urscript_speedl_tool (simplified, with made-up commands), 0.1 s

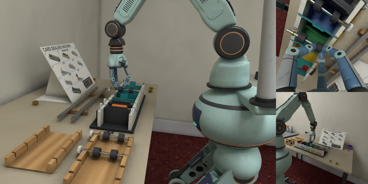R -75 250 940, 9 100 -2, -99 9 12, 12, tips 0 -25 146, 6 4 148, -8 4 148. Base. Camera 368, 2 28 96, 100 -7 0

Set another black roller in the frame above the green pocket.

speedl(in_tool([0.000, 0.000, 0.000, 0.00, 0.00, 0.00]), a=5)
rq_move(220)
set_thumb([0.000, 0.000, 0.000])
set_index([0.000, 0.000, 0.000])
set_middle([0.000, 0.000, 0.000])
set_base([0.000, 0.000, 0.00])
